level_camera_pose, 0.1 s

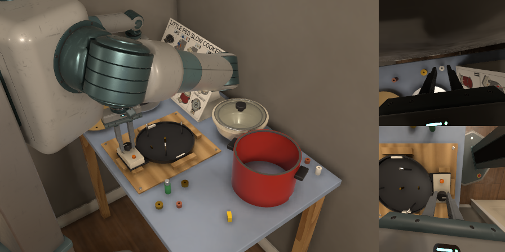R -239 891 969, 1 100 0, -89 1 -45, 29. L -268 899 1491, -8 99 11, 82 0 58, 33. Base. Camera 961, -1 64 77, 100 2 0
R440723492501600500411501455029 L433725623492599511582500558033 B500500500

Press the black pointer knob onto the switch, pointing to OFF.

R440723493502600500411501455000
